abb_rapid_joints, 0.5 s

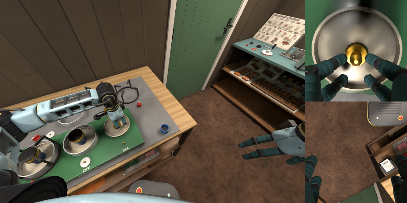R joints 94 107 -84 144 -83 97 127, 274 -348 219, -1 0 -100, 0 100 0, 112, tips 19 -66 131, 19 66 131, -19 66 131, -19 -66 131. L joints 54 58 -70 116 -111 87 93, 409 220 70, 0 -1 -100, 79 61 -1, 26, tips 19 21 131, 19 -21 131, -19 -21 131, -19 21 131. Torso joints 736. Base. Camera 128 8 611, 63 7 -77, 11 -99 0
T_ROB_R: MoveAbsJ [93.7,107.5,-84.3,143.9,-83.0,96.5,126.8], vmax, fine, tool0;
T_ROB_R: g_MoveTo 111.7;
T_ROB_R: Set_thumb [18.6,-65.9,131.1];
T_ROB_R: Set_index [18.6,65.7,131.2];
T_ROB_R: Set_middle [-18.6,65.7,131.2];
T_ROB_R: Set_ring [-18.6,-65.7,131.2];
T_ROB_L: MoveAbsJ [54.2,58.1,-70.3,115.7,-110.9,87.3,92.7], vmax, fine, tool0;
T_ROB_L: g_MoveTo 25.7;
T_ROB_L: Set_thumb [18.9,21.1,131.4];
T_ROB_L: Set_index [18.6,-20.9,131.0];
T_ROB_L: Set_middle [-18.6,-20.9,130.6];
T_ROB_L: Set_ring [-18.6,20.7,130.6];
Set_torso [736.0];
Set_base [0.0,0.0,0.0];

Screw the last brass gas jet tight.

T_ROB_L: MoveAbsJ [49.7,59.7,-64.9,114.5,-111.7,88.0,157.9], vmax, fine, tool0;
T_ROB_L: g_MoveTo 25.4;
T_ROB_L: Set_thumb [18.9,21.0,131.4];
T_ROB_L: Set_index [18.6,-21.0,131.0];
T_ROB_L: Set_middle [-18.6,-21.1,130.7];
T_ROB_L: Set_ring [-18.6,21.0,130.6];
Set_base [-0.1,0.2,0.0];
